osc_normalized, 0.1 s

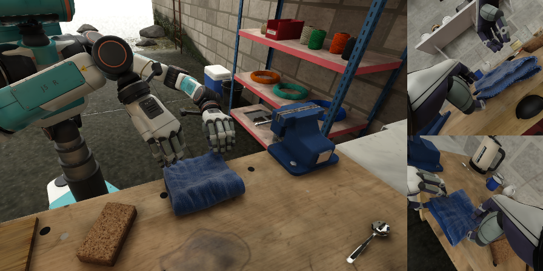R 651 -42 253, 2 10 -99, 99 -17 0, 30, tips 15 25 122, 21 70 123, 4 70 123, -12 71 119, -28 72 108. L 704 76 198, 50 -53 -68, -47 49 -73, 50, tips 15 -15 122, 21 -81 123, 4 -80 123, -13 -80 120, -27 -80 107. Camera 914 -318 566, -44 69 -58, 84 55 2

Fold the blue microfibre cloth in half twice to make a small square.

[-0.002, 0.001, 0.001, 0.000, 0.000, 0.000, 0.36, 0.000, 0.000, 0.000, 0.000, 0.000, 0.000, 0.000, 0.000, 0.000, 0.000, 0.000, 0.000, 0.000, 0.000, 0.000, 0.000, 0.000, 0.000, 0.000, 0.000, 0.000, -0.07, 0.000, 0.000, 0.000, 0.000, 0.000, 0.000, 0.000, 0.000, 0.000, 0.000, 0.000, 0.000, 0.000, 0.000, 0.000]
